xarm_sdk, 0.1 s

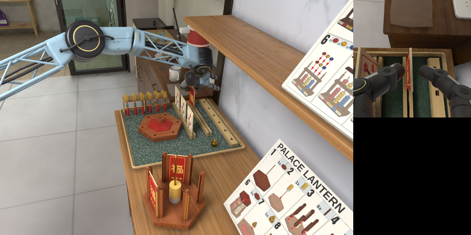R 1069 -48 918, 40 48 -78, 84 -53 10, 22, tips 0 -24 176, 30 125 157, 0 22 178, -30 122 159. Base. Camera 174 -806 1533, 59 57 -57, 71 -70 3
arm.set_servo_cartesian([1069.0, -47.6, 918.0, 172.7, -38.2, 62.4])
arm.set_gripper_position(125)
arm.move_thumb(0.0, -23.9, 175.6)
arm.move_index(30.3, 124.5, 157.1)
arm.move_middle(0.0, 21.9, 177.9)
arm.move_ring(-30.3, 122.3, 159.2)
base.move(0.0, 0.0, 0.0)

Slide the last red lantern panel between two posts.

arm.set_servo_cartesian([1070.0, -46.9, 914.8, 172.6, -38.2, 62.4])
arm.set_gripper_position(87)
arm.move_thumb(0.0, -19.9, 175.6)
arm.move_middle(0.0, 16.9, 177.9)
arm.move_ring(-30.3, 124.3, 157.2)
